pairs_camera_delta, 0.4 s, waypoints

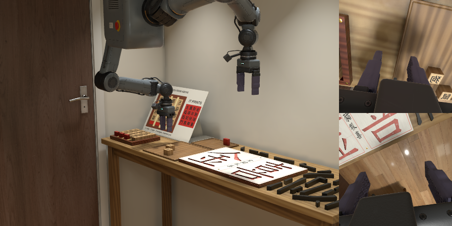R 311 -91 2074, 2 98 19, 41 17 -90, 94. L -17 82 2747, 1 98 19, 62 14 -77, 44. Base. Camera 692, -2 -98 -19

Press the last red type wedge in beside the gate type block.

R: position x=+0 y=+0 z=+0 | L: position x=+142 y=+5 z=-39 rotation rx=+0.0 ry=+0.1 rz=-0.2 | base forward=+0 left=+0 turn_left=+0.0
